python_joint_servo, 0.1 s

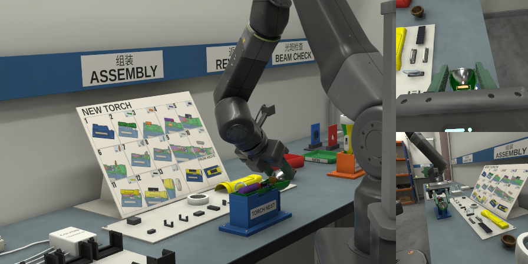R joints -40 45 96 110 -51 128, 497 184 901, 61 -44 -66, -58 -81 0, 51. Torso joints 478. Base. Camera -919 222 1240, 98 11 -16, 10 -99 -4
arm.servo_j([-0.699, 0.785, 1.672, 1.927, -0.893, 2.235])
arm.gripper.move(0.051)
torso.move(0.478)
base.move(0.000, 0.000, 0.000)

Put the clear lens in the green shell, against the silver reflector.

arm.servo_j([-0.696, 0.765, 1.672, 1.940, -0.899, 2.211])
